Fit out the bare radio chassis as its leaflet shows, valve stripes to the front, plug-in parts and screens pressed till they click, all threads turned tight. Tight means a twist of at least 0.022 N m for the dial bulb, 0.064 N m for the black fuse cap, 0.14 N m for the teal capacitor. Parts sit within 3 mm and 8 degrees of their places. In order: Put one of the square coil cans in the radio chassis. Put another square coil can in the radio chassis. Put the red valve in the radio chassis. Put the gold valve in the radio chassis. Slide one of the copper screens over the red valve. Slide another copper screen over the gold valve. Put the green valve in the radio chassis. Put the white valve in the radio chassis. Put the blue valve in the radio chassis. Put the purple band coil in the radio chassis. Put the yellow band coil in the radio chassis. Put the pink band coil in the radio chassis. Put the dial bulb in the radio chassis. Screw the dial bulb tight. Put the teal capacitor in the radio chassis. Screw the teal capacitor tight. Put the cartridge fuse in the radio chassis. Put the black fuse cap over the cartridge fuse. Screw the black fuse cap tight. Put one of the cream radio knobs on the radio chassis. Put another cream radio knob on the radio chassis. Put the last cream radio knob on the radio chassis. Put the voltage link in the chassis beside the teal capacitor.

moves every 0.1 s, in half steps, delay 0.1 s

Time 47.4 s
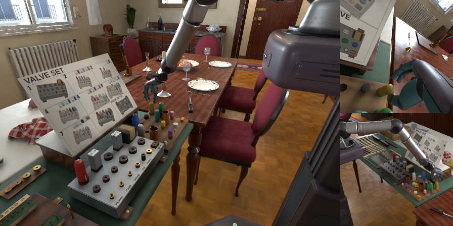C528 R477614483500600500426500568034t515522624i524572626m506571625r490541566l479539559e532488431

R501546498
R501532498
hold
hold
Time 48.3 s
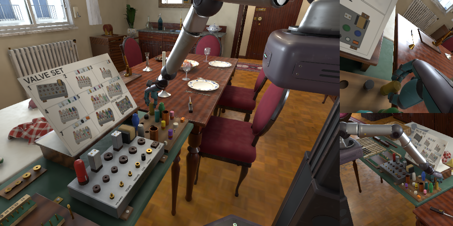C528 R477621483500600500426500568027t515526624i524567626m506568625r490541566l479539559e533496431

Rt501510497i499495498m500496498r500500498l500500499
Rt502518495i498491497m500492497r500500497l500500497
R501496498t502519494i498491497m499492497l501500497
R501482498i499490497m499491497r500500497
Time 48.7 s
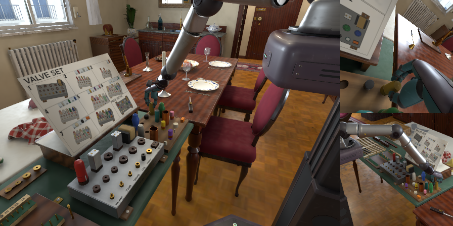C528 R477621483500600500426500568022t515529624i524565625m507566625r490541564l479539558e533496431

R501464496t502519494i499489497m500490497r500500497l501501498
R500436490l500500498
R494414477m500491497r500500497l500500498
R488404451t501517495i498492498l500500498
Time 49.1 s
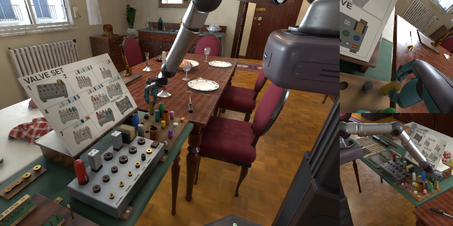C528 R477617483500600500426500568020t516529624i524563625m506566625r491541561l479540555e532491430

R479406421t500514496i499497499m499492497r499501497l500501498
R471422393t500512496i499498499m500494497l500501498e409408395
R466438378t500510498i499499500m500494498e407426377
R463454369t499508498m500494498r500501499l500501499e411446367
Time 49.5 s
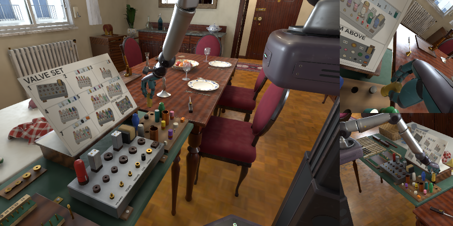C528 R474602472499600500426499567020t516530624i524562625m506567625r490541557l479541552e521474420

R463464366t499510497i499496499m500492497
R462468363i500497499m500493498r500501499l500501499
R462470363t500508498i500498499m500494498r500501499
R462472363m500493497
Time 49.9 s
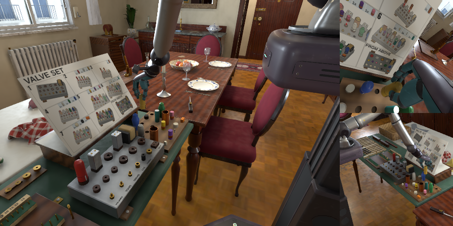C528 R468595451499600500426500568020t515529624i523562625m506567625r490542556l478542551e508466397

R461472365t500509498m500492497
R461472365t500511497i499497499m500491497
R461472365t500513496i499496499
R464472364
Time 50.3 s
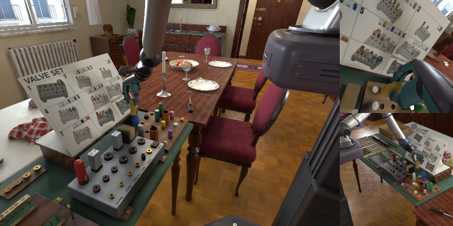C528 R461591428500600500426500568020t515529624i524562625m506567625r490543556l478542551e502461375

R462472363
R462472363m500491496
R461478365
R464498367
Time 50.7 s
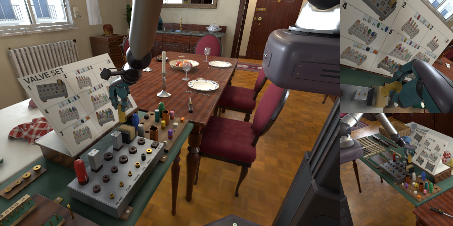C528 R454586406500600500426500568020t515530624i523562625m506567625r490543556l478542551e502459352

R466522376
R473556397t500513496
R480582426t500514496m499490496
R491586460
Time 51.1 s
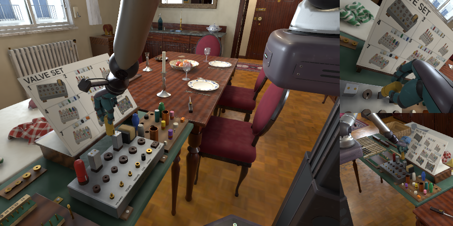C528 R449589384500600500426500568020t515529624i523562625m506567625r490543556l478542551e505464331

R498574484
R502544497
hold
hold
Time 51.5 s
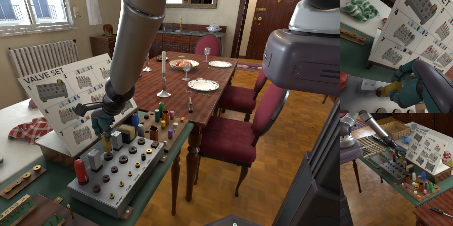C528 R447601379500600500426500568020t515530624i523562625m505567625r490543556l478542551e504477326

hold
R502498501
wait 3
R504498505
hold
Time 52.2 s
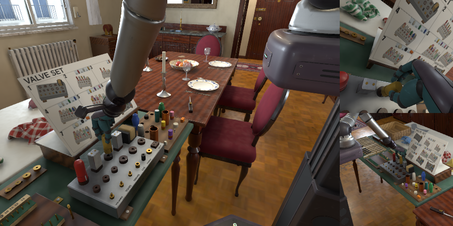C528 R447602379500600500426500568020t515530624i523562625m505567625r490543556l478542551e504478326

hold
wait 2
R499502497501498503500
R496506495501498506500
R496510495
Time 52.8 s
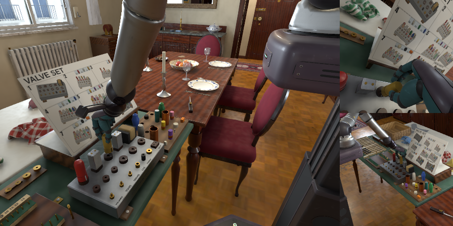C528 R447602380500600500426500567020t515530624i523562625m505567625r490543556l478542551e504478326

R499510497502498504500
R502510501t499514496
R502510501
hold
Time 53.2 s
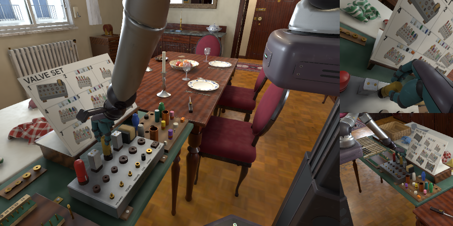C528 R446604379497600501425497566020t515530624i523562625m505567625r490543556l478542551e504481325

hold
hold
hold
R504504501t501523492i499492498m500485494l500500501
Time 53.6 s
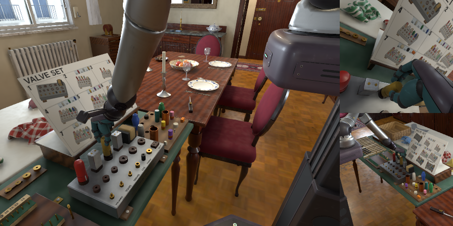C528 R446605379497600501425497566020t514530624i523562625m505567625r490543556l478542551e504482324

R504504501t502532487i498488496m500481492
R504510501t502532486i498488496m500481491
R504514501t502533486i498487496m499479491l501500500
R504520501
